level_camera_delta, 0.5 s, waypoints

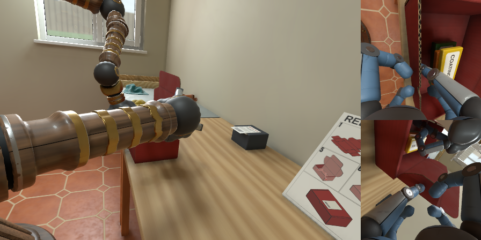R -12 221 659, -9 35 93, 17 -92 36, 15, tips 0 0 179, 35 0 132, 0 34 132, -34 0 132. L -150 359 744, 32 94 15, 32 -25 91, 14, tips 0 0 179, 34 0 132, 0 -34 132, -34 0 132. Base. Camera 380, 3 31 95, 99 -10 0

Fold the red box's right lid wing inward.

R508491554513534500499t500501499i500500500m500500500r500500501 L500509500499500501502t500503500i500500500m500500500r500500500 B500500500
